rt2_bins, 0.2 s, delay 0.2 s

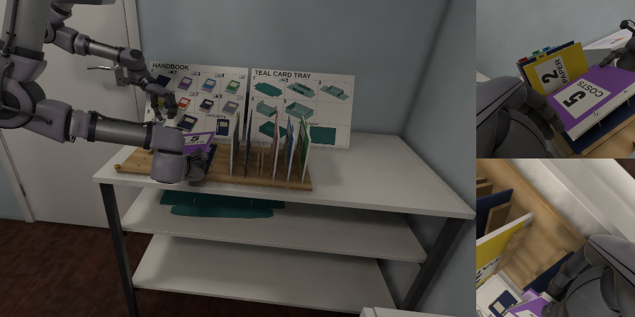R 281 -111 79, 30 94 15, 25 8 -97, 0, tips 15 38 125, 21 53 124, 5 53 125, -11 52 121, -30 54 109. L 181 164 104, 11 -42 -90, -81 49 -33, 30, tips 15 -24 124, 22 -69 126, 5 -69 125, -11 -40 66, -27 -38 60. Base. Camera 193 -885 491, 23 85 -48, 97 -24 5

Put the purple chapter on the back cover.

0 128 128 125 102 136 122 255 128 128 128 128 128 128 128 128 128 128 128 128 128 128 128 128 128 128 128 128 128 175 128 128 128 128 128 128 128 128 128 128 128 128 128 128 128 128 128 128
